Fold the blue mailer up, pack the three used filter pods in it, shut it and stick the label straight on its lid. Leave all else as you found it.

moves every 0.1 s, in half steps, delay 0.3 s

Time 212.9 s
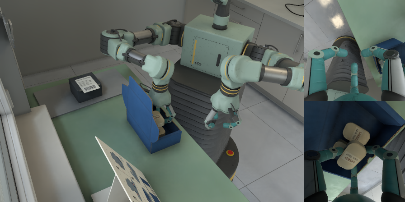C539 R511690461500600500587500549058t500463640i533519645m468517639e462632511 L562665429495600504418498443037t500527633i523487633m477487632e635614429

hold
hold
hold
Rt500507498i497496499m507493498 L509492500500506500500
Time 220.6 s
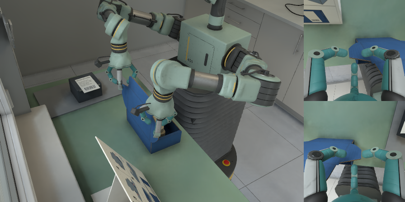C539 R474664480504599487500513599042t500471632i525514632m475515633e455614556 L508664421491599510414487550038t500527633i523487633m476487633e583615416

L502500504501500502500
hold
hold
Rt500505500i497498500m504498500 L501498502500500500500t500495500i496502500m504502500
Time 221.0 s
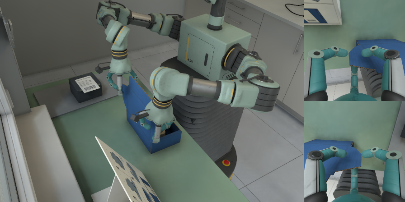C539 R474670480504599487500513599042t500471632i525514632m475515633e454618556 L507670421491599510414487550038t500527633i523487633m476487633e583618415

Rt500506500i496498500
R502498504499500498500i496498500m504498500 Lt500495500i495502500m504502500
R502498504501500497500t500503500i496498500m504497500 L502496504501500497500t500497500i496502500m504502500
Rt500502500i496497500m504497500 Lt500497500i496503500m504502500
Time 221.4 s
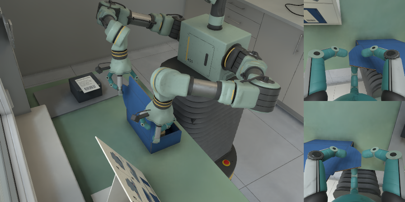C539 R474670480504599487500513599041t500472632i524514632m475514633e454618556 L507670421490599511414486550037t500527633i523487633m477487633e584618414

Rt500503500i496497500m504497500 Lt500497500i496503500m504503500
Rt500503500i496497500m504498500 Lt500496500i496503500m504503500
R502496504501500497500t500503500i496498500m505498500 L502498504501500497500t500496500i495502500m504503500
Rt500503500i496498500m505498500 Lt500496500i495502500m504502500
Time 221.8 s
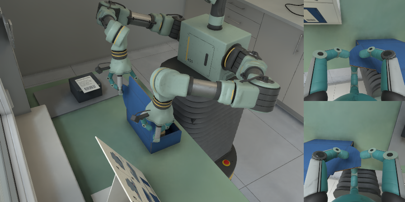C539 R474670480505599487501513599029t500477632i519512632m480511633e454618556 L508670421491599511414487550026t500521633i518490633m482489633e583618415

Rt500504500i496498500m504498500 Lt500496500i495502500m505502500
Rt500504500i496498500m504497500 Lt500496500i496503500m500499500
R502498504501506497500t500504500i496498500m504497500 L504496503501494497500t500495500i496503500m499499500
R511498508503530496500t500504500i496498500m505497500 L511496508503468496500t500495500i495503500
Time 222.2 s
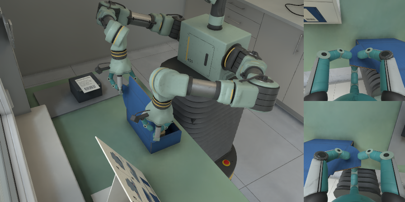C539 R474670480506599487501513599020t500481633i515509632m485509633e454618556 L508670422492599512414487550015t500517633i512493633m486492633e583618415

R521498509505560493500t500504500i496497500m500500499 L519496515505440493500t500495500i495503500
R529498512506584490500t500505500i496497500 L523498522506416490500t500495500
R534498509507596487500t500505500i495498500m498501499 L523498526507404487500t500495499
R535498506507602487500t500505500i495498500 L520498530507398487500t500497498i496502497m504503498
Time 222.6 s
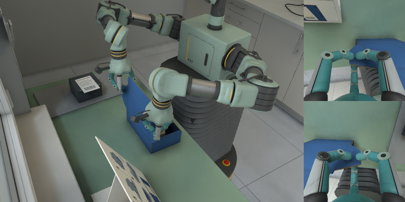C539 R474670480507599488502512599011t500485633i511507632m489506633e454618556 L508670422493599512413488548008t500512633i508495633m487492633e583618415

R535498502507602487500t500505500i495498499 L518498534507398487500
R535498497507602487500t500500499i498500498m501499499 L514498535507398487500i495503496m505504498
R534498491507600487500t500501498i496499496m503497498 L509498538507400487500
R534498487507596487500 L504496538507404487500t500497498
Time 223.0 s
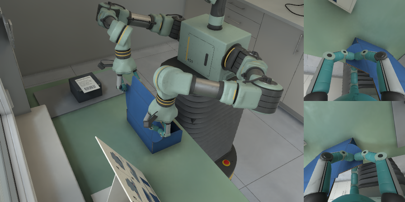C539 R478670481507599488543508590006t500491633i508504633m488508633e454620555 L511670424493599512401492508005t500507634i506496634m486491633e586619414

R532498483508592489500t500503499i494499497m504497498 L497496538508406489500
R529498478506590490500i494499498 L493496538508410489500t500498498
R524498474506586490500 L487498536508414489500i494501497
R521498471506584490500t500502499e513524459 L483498536506416490500
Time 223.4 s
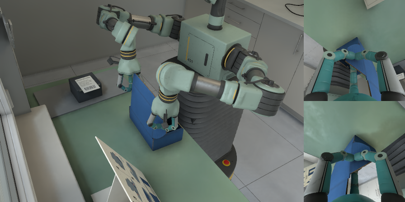C539 R484670480507599488587500549004t500492632i508502633m489507632e454622552 L513670430493599512413500450004t500508633i507498634m489491633e587621413

R515498469506580490500e513522461 L479498534506420490500t500491494i487506490m510507492
R513500464504576491500t500509493i485496490m509493493 L475498534505424488500t500484488i480510480m519511483
R510500463504570491500t500517487i477493481m515489486 L476500531505432488500t500480484i477513475m523512478
R507500471503552494500t500521483i474491475m517487482 L480502526502452490500
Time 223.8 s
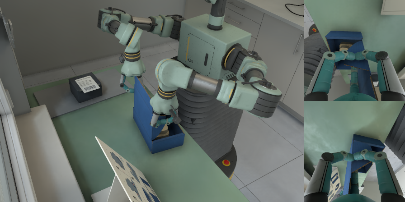C539 R488670477507599488600494504003t500492633i509501633m490507632e456623547 L512670434493599512446506416003t500509633i505498634m488493633e584622413

hold
Rm513487485 L491502518501488497500i479512477
Lt500482486
hold
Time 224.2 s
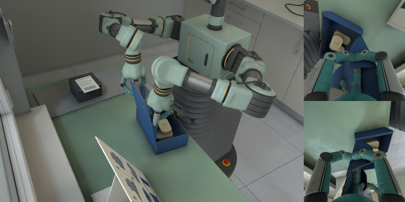C539 R488670473506599489594490466003t500489634i508496632m497507629e457625543 L509669437493599512482511402001t500507632i503498632m486502632e581623414

hold
R510498502496480500500t500518487i480496483m510491490 L505502509501520502500t500483487i479512478m524505480
R509498513495458503500t500506496i492498495m503496497 L513502502498542505500t500491492i488507486m518502486
R505500522493438504500t500499500i501500500m499500500 L520502494497560506500t500507499i506497497m504494496
R497500529494428506500t500497500i502501500m498501500 L521502484495570507500t500518503i519489501m492486501
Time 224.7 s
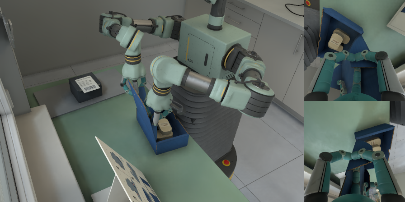C539 R488670473506599489592491461003t500488635i508495632m499507628e458625542 L508669437493599511486510401001t500507632i503498632m486502632e580623414

R487500532495422507500t500496500i503502500m497501500 L519498476494576510500t500520502i521489502m489484502
R481496533496420509500t500495500i503502499m496502500 L516496474494580510500t500520502i516491503m488486502
R479490529496424509500t500490499i513511499m485505502 L513490473494576510500t500510500m494493501
R480484526496434509500t500487500i515516500m477509503 L509484475495566507500t500502500m499497500
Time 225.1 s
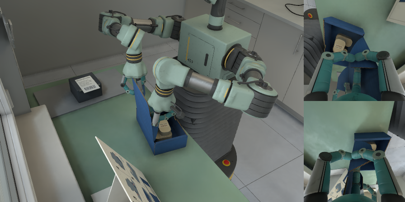C539 R489670475506599488599492486006t500486635i510496633m498508628e457625545 L511670436493599512462509408009t500513630i508495629m485499630e583622414

R485468519497452506500t500491500i511514501m476509503 L506468481497548506500t500497500m501500500
R489452513497468504500t500496499m487503502 L504452486497532504500
R493434508i501504500m499498501 L503434492
R494426506 L503426496
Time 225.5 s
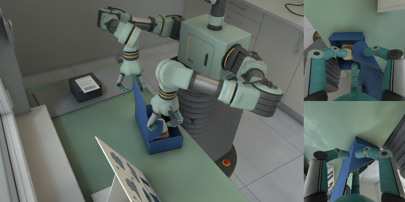C539 R486669479507599488596497527026t500476634i519504632m485513630e455622550 L513669432493599512428503431042t500531633i523486632m475486632e586621413

R498440505t500500499 L500440500
L501462502
Rm501499500
hold
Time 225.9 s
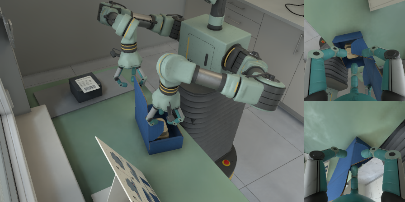C539 R484662480507599488592499540041t500472633i524513633m473516632e456616552 L513662430493599512419502441039t500528633i523486632m476486632e586616415

hold
hold
R500464504 L535496486497504499500t500504500i504498500m496498500
R500432504 L570494470496506497500t500508505i509495507m491495507
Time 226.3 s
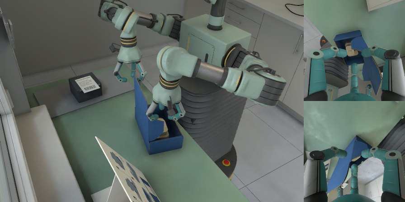C539 R484657481507599488592498540039t500472632i524513633m476514632e457613552 L513657430493599512419502441039t500528633i523486632m476486632e586613416

R506412494501500502500 L601494456496506497500t500508506
R514416479504502503500 L610500455497504495500
R521432459508506503500 L590530473499492494500
R526450441512508505500 L559564496499480494500t500502501
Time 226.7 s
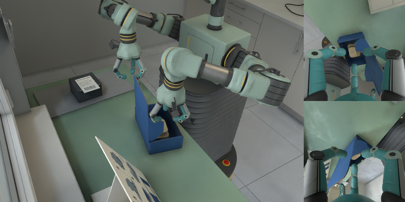C539 R484651481507599488592498540039t500472632i524513633m476514632e458611553 L519656427494599511418502443051t500533635i529483636m471483636e589613415

R531470425513510507500 L526594520501468493500t500501500
R537486415514512509500 L506606533502462495500
R534506423511510508500 L497608533500468496500
R529520439510510506500 L497604524501478497500t500501501
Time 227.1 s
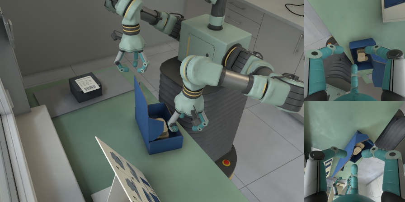C539 R487641474505600492593498537039t500472632i524513633m476514632e466602547 L532662422496599510421503439059t500537639i532481639m467481639e602616413

R520534460 L499596514500488500500
R515542476504504503500 L498586510e498542492
R510548488 L500570504
R507546496 L500552504
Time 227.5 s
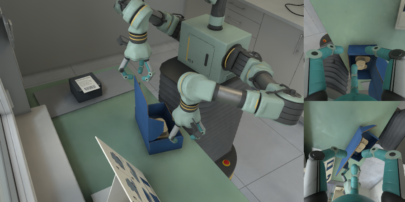C539 R492642463501600499595499532039t500472632i524513633m476514632e478599532 L532679426497599510432505427059t500538639i532481639m467481639e603626410

R503534501 L502532504
hold
hold
hold
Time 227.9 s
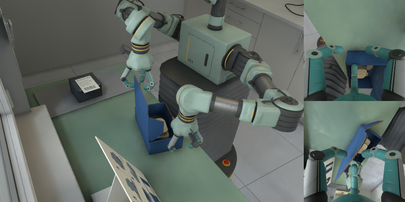C539 R493649460500600500595500531039t500472632i524513633m476514632e479603528 L532689427497599510433505426060t500538640i532481639m467481639e603631409

Lm499499503
Lm499499504
Rt500504500i496498500m503498500
R499498503t500505500m504498500
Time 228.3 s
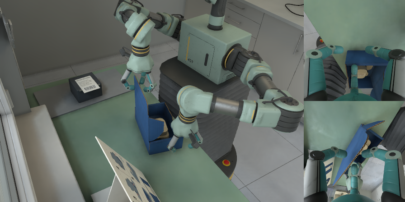C539 R493651460500600500595500531039t500472632i524513633m476514632e478604528 L532690427496599511433505426059t500538640i532481639m468482637e604632409

Ri495498500m504498500 Lm499499505
R496498502t500503500i495498500m504498500
R495498503t500503500i496498500m504498500 Lm498499505
Ri496497500m504497500
R495498503t500503500i496497500m504497500
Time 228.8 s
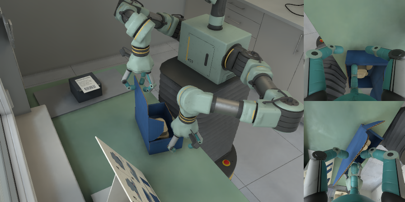C539 R493651460500600500595500531031t500477632i521512633m480512632e478604528 L532690427496599511433505426059t500538640i532481639m468481637e604632409

Rt500503500i496497500m504497500
R495498503t500504500i495498500m504498500 Lm497499505
Rt500504500i495498500m504498500
R495498503t500504500i495498500m504498500
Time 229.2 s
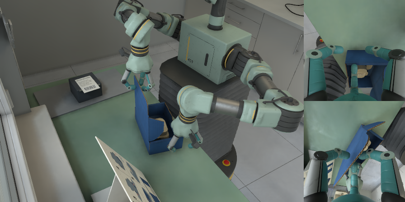C539 R492651460500600500595500531022t500480632i516509633m484509632e478604528 L532690427495599511433505426059t500538640i532481639m468481638e604632409

Rt500504500i496497500m504498500 Lm496498504
R499500503500500504500t500504500i496497500m504498500
R516500509494500523500t500505500i495497500m504498500
R537504514485500544500t500505500i495497499m504497500
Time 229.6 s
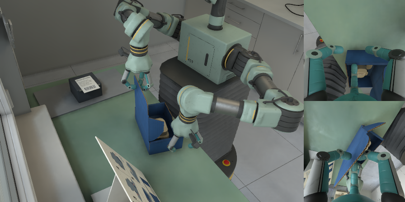C539 R492651460500600500595500531013t500484633i511507633m488507632e478604528 L532689427495599511433505426059t500538640i532481639m468482639e604632409

R548508518480500560500t500499500i496497499m504497500e518470504 Lm495498504
R545518517476500569500t500504497i495496495m504497496e528470494
R533530512474500579500t500511492i487491487m513492488e544470481
R523540508471500586500t500518486i480488478m519489479
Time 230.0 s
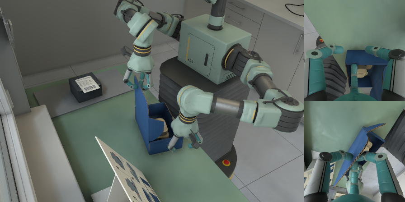C539 R492651461495600499595506531004t500488633i507505634m492505633e478603529 L532689427495599512433505426059t500538640i532481639m468481639e604632409

R517550507475498577500t500519485i479487477m521488478
R515558508480498560500t500519486i479487479m520488480
R512558505487498541500t500518488
R510554506492500527500 Lm496496503
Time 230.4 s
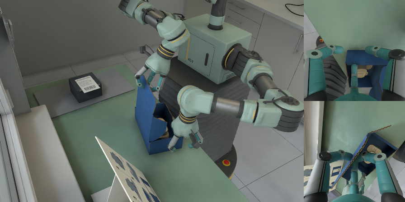C539 R498653463453587485583550527001t500488632i505504631m494504631e484597527 L532689427495599511433505426059t500538640i532481639m467482639e604632409

R506546503496500518500
R504540503t500518490i480486478
Rt500516493i483487481m517488482
Rt500514495i485489485m514490486
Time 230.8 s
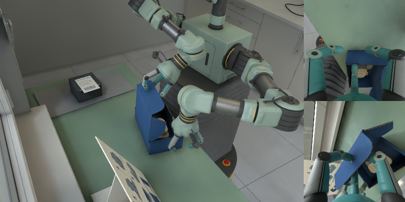C539 R500658463430568476565574520002t500487630i505505632m494505632e493595522 L532689427495599511433505426059t500538640i532481639m467482639e604632409

Rt500512498i488491489m511492490
Rt500510500i492493492m508494493
Rt500508501i495495495m505496495
Rt500507502i497496497m503497497
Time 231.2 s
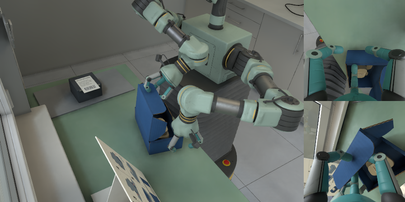C539 R501660464426563475560578519003t500486628i505505632m494505632e496595520 L532690427495599511433505426059t500538640i532481639m467482639e603632409

hold
Lm496496504
hold
L501508502
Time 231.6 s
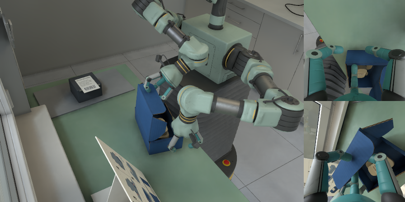C539 R501661464426563475560578519005t500485628i505505633m494506632e496595520 L532690427495599511433505426059t500538640i532481639m467481639e603632409

L501492502
L501466497498502496500
L502424487499508498500
L502384478504516503500m498498501
L502356470507524505500m502502498
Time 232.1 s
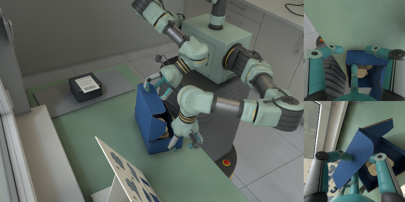C539 R501661464426563475560578519005t500485628i505506633m493506632e496595520 L532689427495599511433505426059t500538640i532481639m467481639e603632409

L494350472511532503500m503503497
L469366485520548499500m503503497
L441392504528564494500
R496518500504500495500 L415428523537576492500
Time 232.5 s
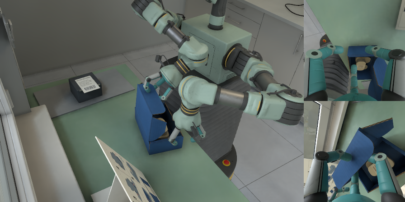C539 R501661463426563475560578519005t500485628i505506633m493506633e496595520 L532676424496599512428506430062t500538640i532481639m464478642e604625410

L400456537541580492500
L398476543545578495500
L401486543546574496500
L423490534536556499500
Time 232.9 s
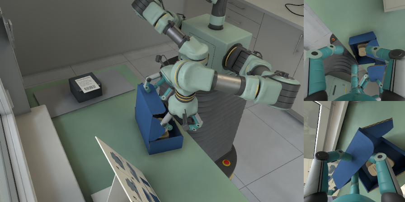C539 R501661463426563475560578519005t500485628i505506633m493506633e496595520 L526657423504597526412515455059t500538640i532481639m467481639e592614414

L451494523523534501500
hold
hold
L498498501
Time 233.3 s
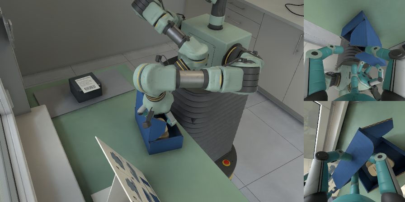C539 R501661463426563475560578519005t500485629i505506633m493506633e496595520 L513654429519589541403524493059t500538640i532481639m467481639e567610424

hold
hold
hold
hold
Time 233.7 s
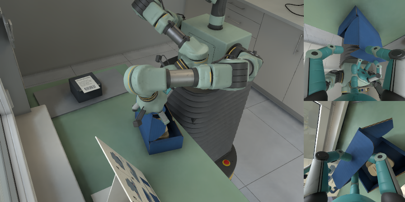C539 R501661463426563475560578519005t500485629i505506633m493506633e497595520 L509654431523586546403523505059t500538640i532481639m467481639e562610426

hold
hold
L500502500
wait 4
L497518504
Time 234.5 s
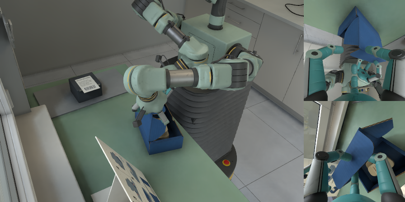C539 R501661463426563475560578519005t500485629i505506633m493506633e497595520 L509654431523586546403523505059t500538640i532481639m467481639e562610426

L494538506500502500500
L494550506500506496500
L497548506502508490500
L499542507501512486500
L502534508501514484500
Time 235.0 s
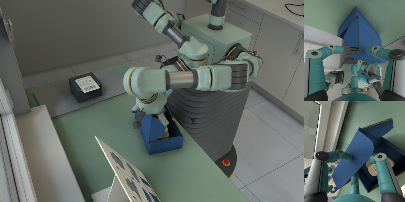C539 R501661463426563475560578519005t500485629i505506633m493506633e496595520 L509656431523586545403523505059t500538640i532481639m467481639e562611426

R496518502 L503524505500512487500
hold
hold
L501512502m502502503
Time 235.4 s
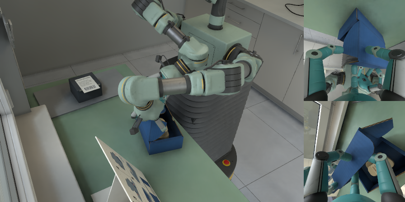C539 R501661463426563475560578519006t500485628i505507633m493507633e497595520 L509662432530584545405529511060t500538640i532481639m467481638e557614427

Lm503502503
hold
Lm504503503
Lm505504503
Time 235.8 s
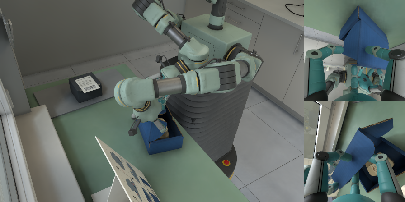C539 R501661464426562475559578519008t500485628i505508633m493508633e497595519 L509664432535582545406532514061t500538640i532481639m465480638e555614429

Rt500507502i496494496m504495497 Lm506504502
Rt500500506i502498499m497498500 Lm506505502
Rt500488510i515506504m485506504 Lm507505501
Rt500480511i524511505m477510506
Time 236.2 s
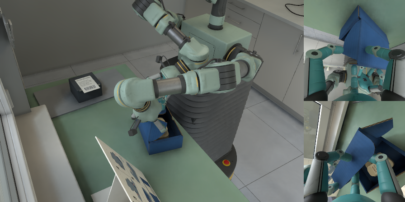C539 R501662464425562475559579519008t500485628i505509634m493509633e497595519 L509664433535582545406532514062t500538640i532481639m465479639e555614429

Rt500480508i525511505m476510505 Lm506504500
Rt500484503i517506503m482507503 Lm504503499
Rt500490500i508501501m492502501 Lt500499499m504503498
R505494504t500499500m498500500 Lm504502497
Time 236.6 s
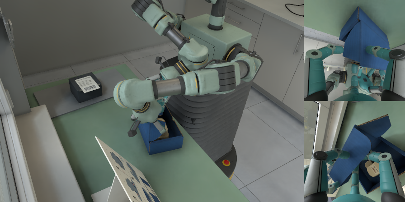C539 R501663463426563476560578520021t500479633i512512636m486512635e496596519 L509665432536582544407533514060t500538640i532481639m468482641e555615428

R506494503t500503500m501499500 Lt500498499
R514496506t500504500
R528496510t500502500 Lm504502498
R544494520502500495500t500500501 Lm503502498
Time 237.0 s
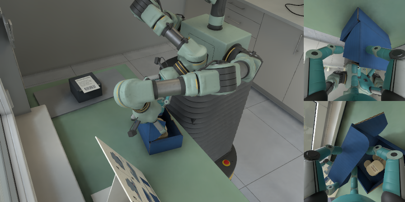C539 R501663463427564476561576520062t500460638i533519640m466519640e496596519 L509665432535583544406533514059t500539639i532481639m468482641e556614428

R552484529503500485500
R533456541504496460500 Lt500498500
R502428551506490434500
R472424553514480416500
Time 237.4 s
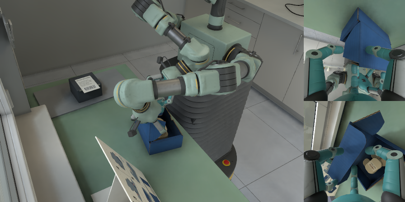C539 R503663464427565476561576520059t500463638i533519640m467519639e497596519 L509665432535583544406533514059t500538639i532481639m468482639e556614428

R451440549521466412500 Lm503502499
R444466539525452414500
R443486530524442417500
R444498527521436419500
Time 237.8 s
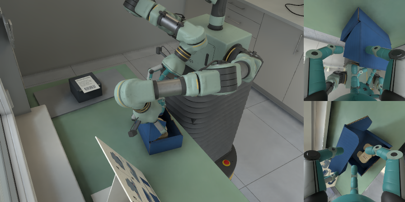C539 R508656471449583477579556526059t500463639i533519640m467519639e484595529 L509665432535583544406532514059t500537639i532481639m468481639e556614428

R443504525513434418500 Lm502503500
R442508526504434418500
R444508523499438421500 Lm501503500
R459506517496454441500
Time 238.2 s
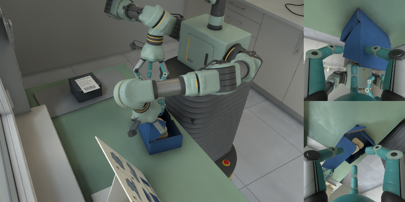C539 R501652476497598483584512554059t500463639i533519640m467519639e464607544 L509665432535583544406533514058t500537639i532481639m468481639e556614428

hold
hold
Lm501504500
Lt500500499
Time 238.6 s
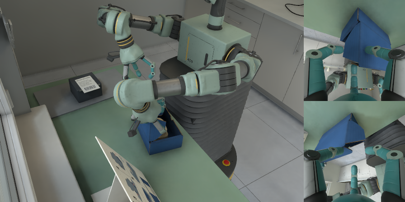C539 R493654480541591492560480578059t500463639i533519640m467519639e455621550 L509665432535583544406533514058t500537639i532481639m468480639e556614428

hold
Lm501503500
R498500501498498501500
R488504490495484503500 Lt500500501
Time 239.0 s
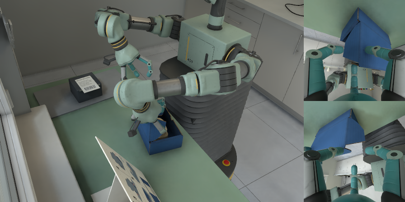C539 R492654480547588493554477581059t500463639i533519640m467519639e454623551 L509665432535583544406533514059t500537638i532481639m468481639e556614428

R478512480490472503500 Lm500503500
R480528479492472502500
R489542483499482498500
R500546491510492493500
R506542494519498490500
